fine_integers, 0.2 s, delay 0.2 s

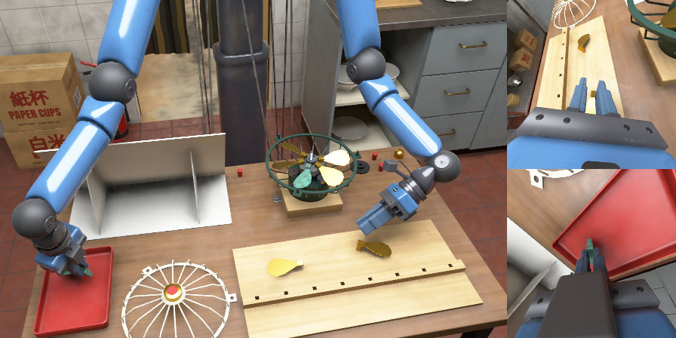R 500 -502 49, -20 9 -97, 80 -56 -22, 11. L 548 162 75, 12 -81 -57, -86 21 -47, 20. Base. Camera 1197 -241 901, -73 15 -67, 21 98 -1
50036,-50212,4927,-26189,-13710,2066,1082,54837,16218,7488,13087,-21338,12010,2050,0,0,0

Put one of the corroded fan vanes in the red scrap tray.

50013,-50226,4938,-26190,-13709,2069,2182,55117,16354,4972,12982,-21372,11973,2050,-19,-2,-3
